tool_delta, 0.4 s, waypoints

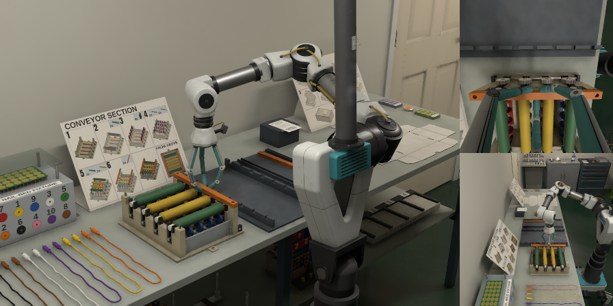R -71 920 1891, 2 100 0, 20 0 -98, 21, tips 0 -16 199, 13 7 199, -17 10 200. Base. Camera 1033, 0 39 92, 100 -1 0

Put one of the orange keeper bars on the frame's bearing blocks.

R500501501500500500499t500500500i501501500m499500500 B500500500
